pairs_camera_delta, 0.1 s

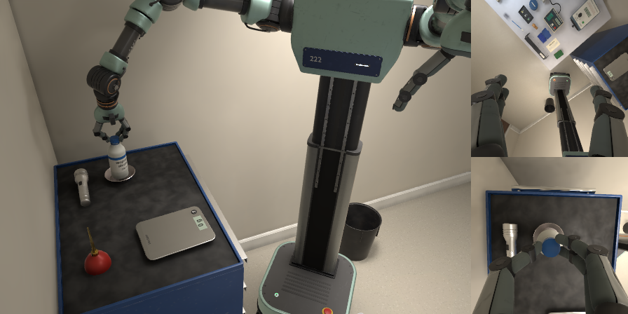R -402 -65 1263, -13 64 76, 89 -26 37, 19, tips 0 -18 144, 12 17 145, -12 20 146. L 330 -70 584, 0 83 55, -92 -21 32, 126, tips 0 75 145, 12 -74 147, -12 -74 147. Camera 808, 1 -83 -55

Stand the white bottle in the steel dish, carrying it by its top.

R: position x=+0 y=+5 z=+4 rotation rx=-0.1 ry=-0.1 rz=+0.0 grip=-15 thumb thumb_x=+0 thumb_y=+18 thumb_z=-7 index index_x=+0 index_y=-14 index_z=-6 middle middle_x=+0 middle_y=-18 middle_z=-7 | L: position x=+0 y=+0 z=+0
